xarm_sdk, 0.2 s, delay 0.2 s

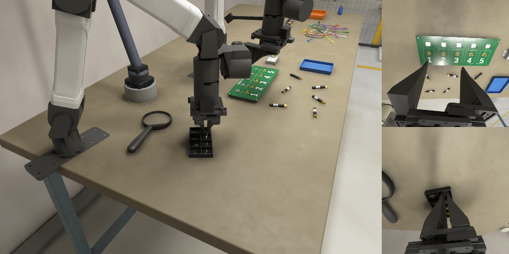R 289 -47 16, 9 -11 -99, 79 61 1, 7. L 265 241 107, -3 4 -100, -1 100 4, 75. Camera 633 -535 436, -51 64 -57, 79 62 -2
right.set_servo_cartesian([289.2, -46.8, 15.7, 179.7, 8.2, 127.8])
right.set_gripper_position(76)
left.set_servo_cartesian([265.1, 241.3, 106.7, 177.5, -1.8, -179.5])
left.set_gripper_position(850)

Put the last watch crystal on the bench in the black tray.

right.set_servo_cartesian([286.8, -49.1, 24.2, 180.5, 8.3, 128.3])
left.set_servo_cartesian([265.1, 241.0, 106.7, 177.5, -1.7, -179.5])
